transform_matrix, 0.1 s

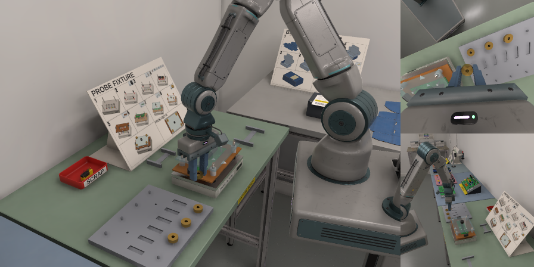R 429 108 134, 1 1 -100, 49 87 1, 26. Base. Camera 203 920 725, 23 -84 -48, -96 -26 0
matrix: -0.872 0.490 0.007 0.429 0.490 0.872 0.009 0.108 -0.002 0.011 -1.000 0.134; gripper: 0.026
base: 0.000 0.000 0.000

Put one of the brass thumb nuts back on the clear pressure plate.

matrix: -0.977 0.214 0.004 0.418 0.214 0.977 0.010 0.045 -0.002 0.011 -1.000 0.147; gripper: 0.022
